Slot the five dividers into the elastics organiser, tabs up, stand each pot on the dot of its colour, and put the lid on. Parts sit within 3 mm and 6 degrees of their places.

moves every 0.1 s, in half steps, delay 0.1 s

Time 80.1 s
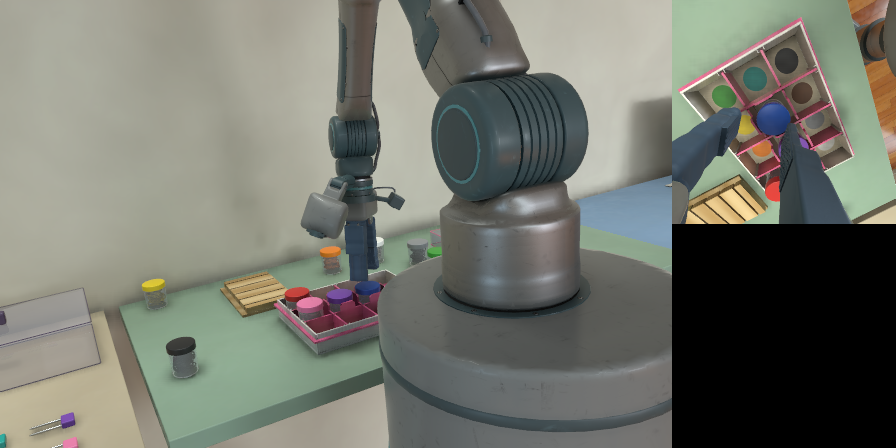C517 R498600507496599488468488406053e517452474

R466490615
R464496621500504500500
R464498619
R463498617503504501500
R464502615
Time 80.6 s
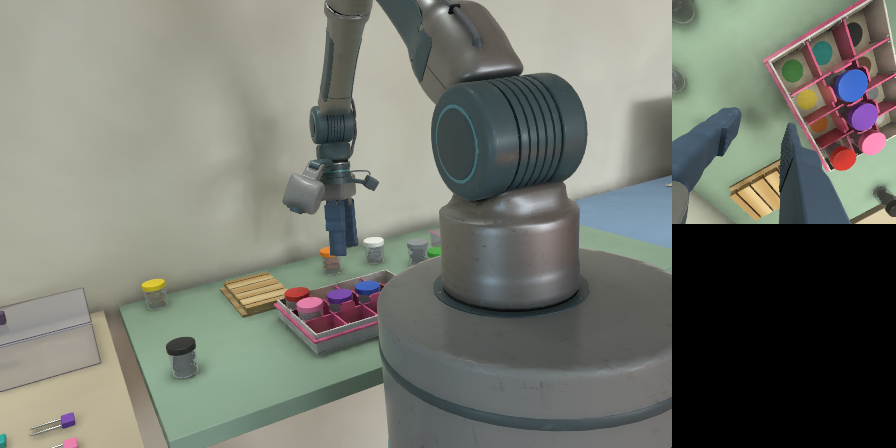C517 R488599538496599487466487407053e514463485

R468512606503502501500
R474516582
R483512551
R491506522
R496504506
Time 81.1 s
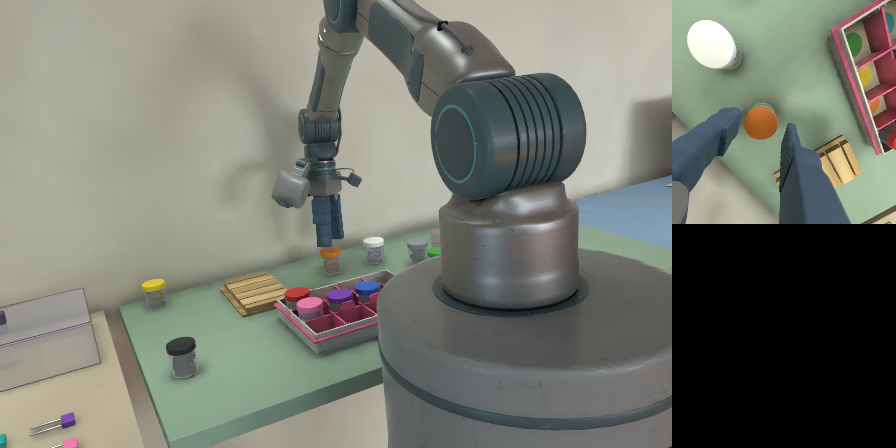C517 R480602560496599488465487407053e511481495

hold
R499500498
hold
hold
R499510498500502500500
R499520498
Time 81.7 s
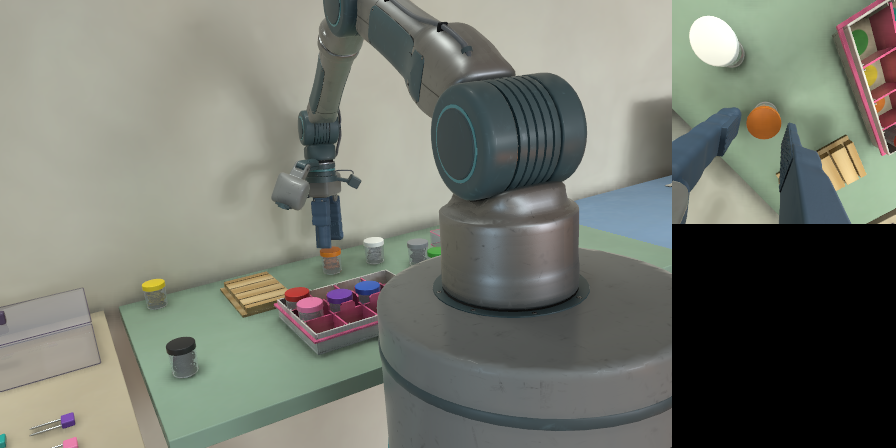C517 R480603561495599489465488407053e511482496

R501524502
R504518503
hold
R501500497
hold
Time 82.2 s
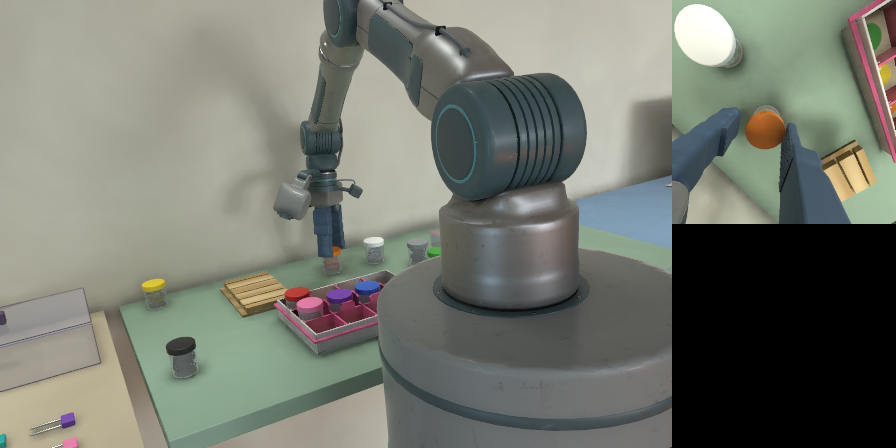C517 R480608561495599488464487408053e511486498

hold
R499498498502500499482
hold
R499496498500500500500
hold
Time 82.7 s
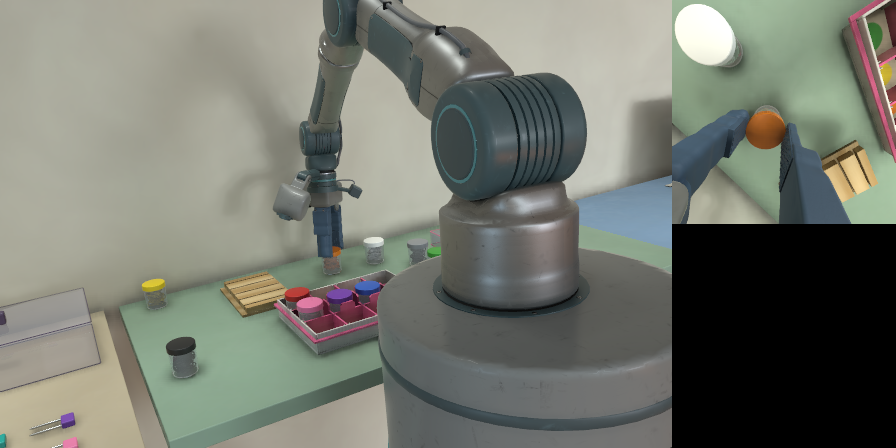C517 R480608561496599489464488407043e510486498

hold
hold
R501488497
R501474497500500500494
R501454497
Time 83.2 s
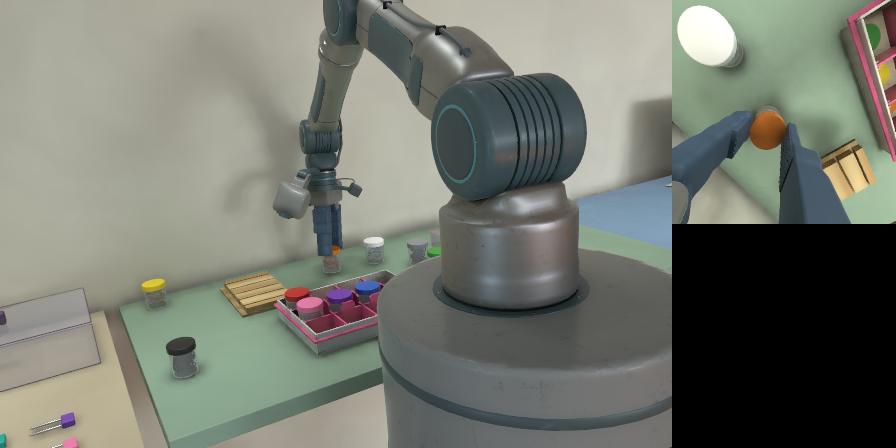C517 R480607562495599489464488408039e511485498

R501434497
R499428489
R498438470
R498456443500498500500
R497470414
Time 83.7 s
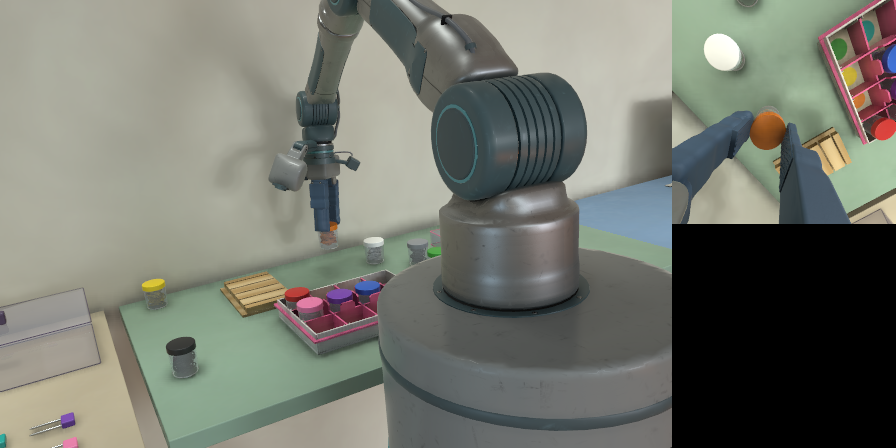C517 R480592557495599489464488407039e512474492

R496480394500498500500
R496490390499496498500
R498496389
R498500389497498499500
R496504394498498501500
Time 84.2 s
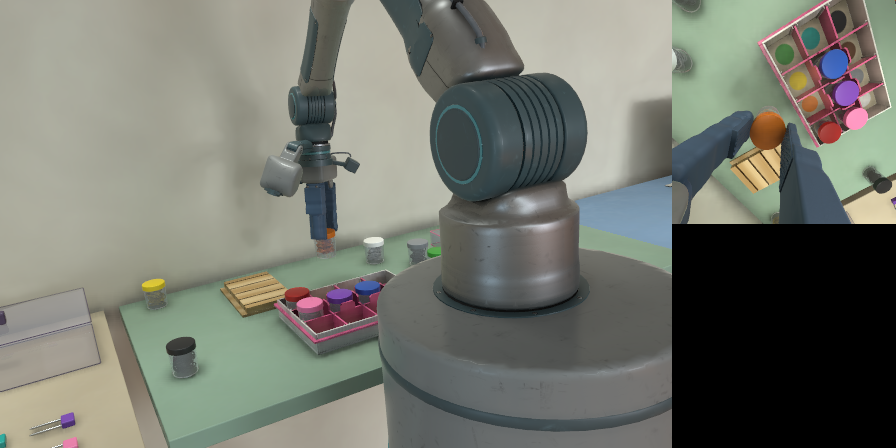C517 R480589529496599490466489407039e512457478

R497512405498498501500
R498514425498498501500
R500510451
R501504475
R500504491
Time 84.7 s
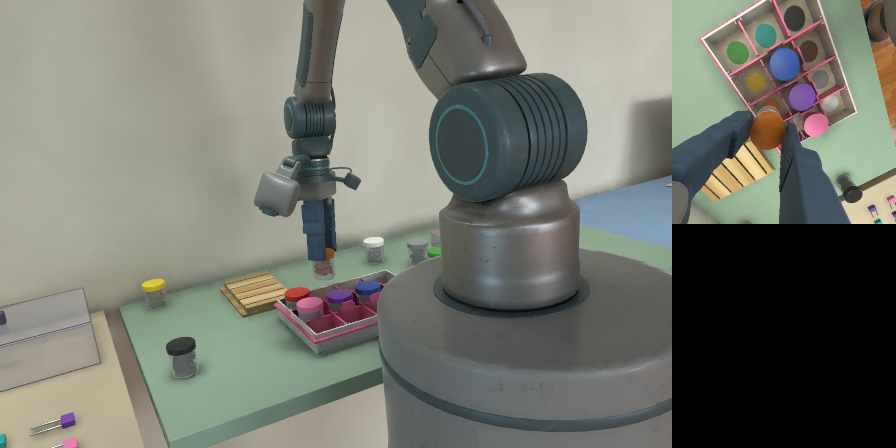C517 R480592510496599489468488406039e510450469

hold
R502500499
hold
hold
hold
R502522499
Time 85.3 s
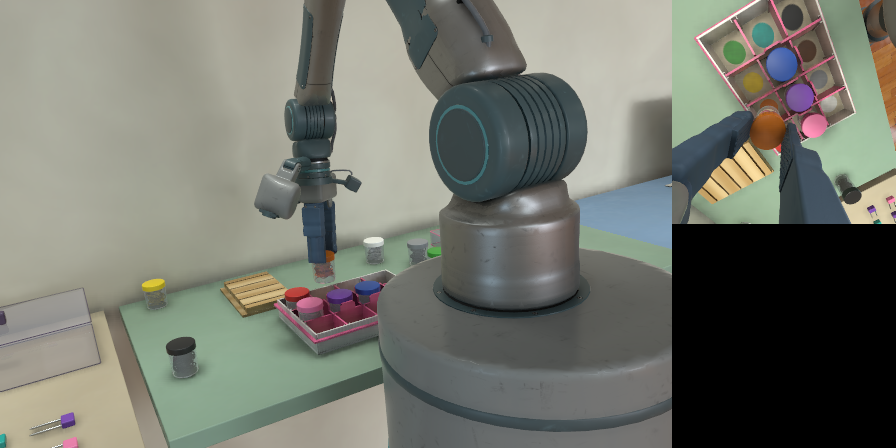C517 R480593509496599489468488406039e510450469

R502546499
R500560500
R500556500
R501540497
R501520497
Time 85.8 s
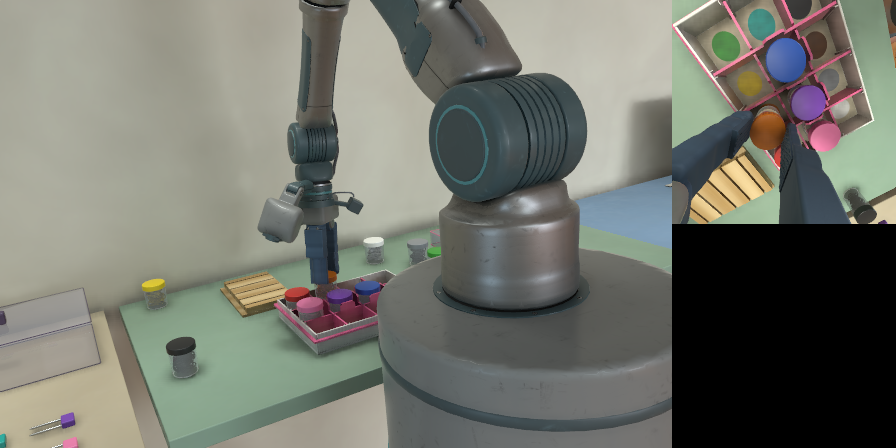C517 R480605510496599488468488406039e506458476

R502506499
hold
hold
R501498497500500500514
hold
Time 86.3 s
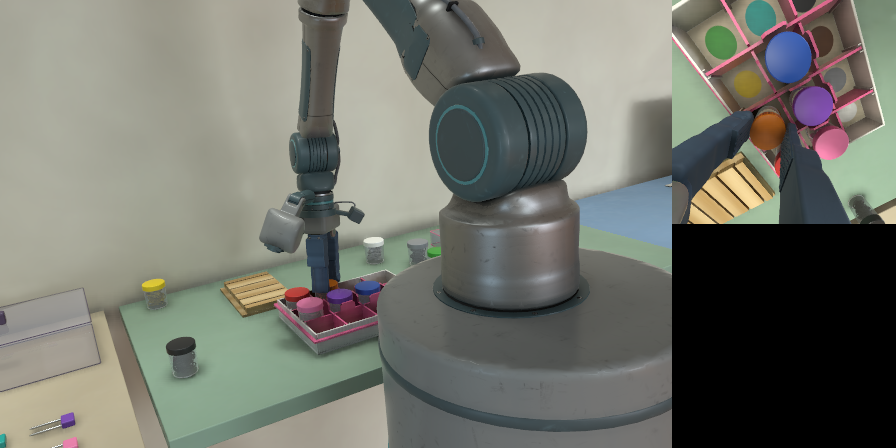C517 R480607510496599489468488406039e505459477

hold
hold
R501496497
R500486496
R496474496
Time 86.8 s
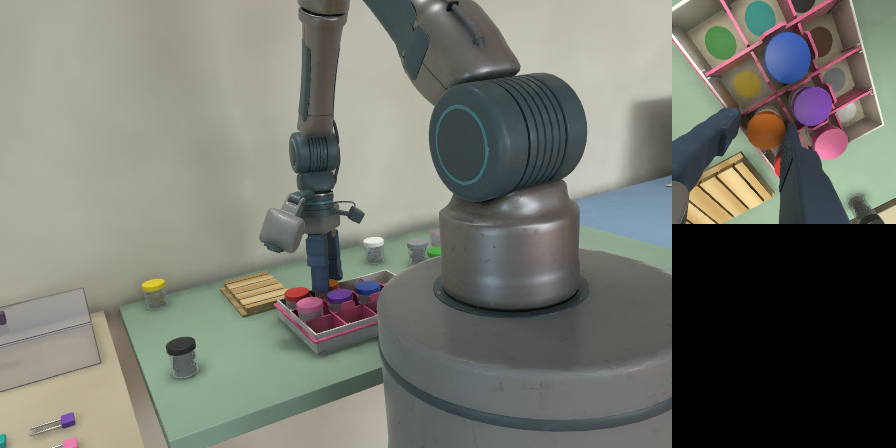C517 R480607509496599488468488406053e505459477

R480464501
R460464509501502502500
R425472520503506505500
R400482528504508507500
R387490530504508507500
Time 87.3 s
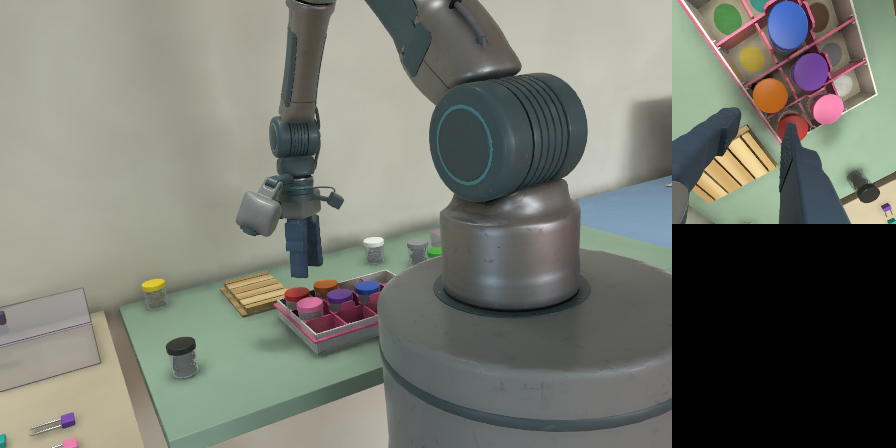C517 R468599512493599490465488407053e503456473

R386496531502510508500
R386498531502510508500
R388498532504508509500
R387498530504508509500
R387498530504510509500
